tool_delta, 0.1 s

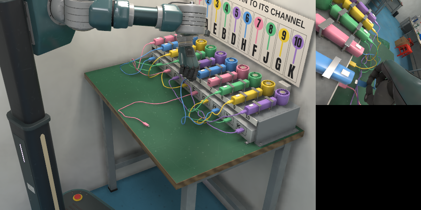R 125 778 1372, -15 99 4, 33 9 -94, 0, tips 15 41 107, 19 54 108, 7 45 63, -11 43 55, -22 42 50. Base. Camera 892, 0 55 83, 100 0 0

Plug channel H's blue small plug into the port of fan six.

R506499499507498500500t504510494i502490494m500500500r500500500l501499501
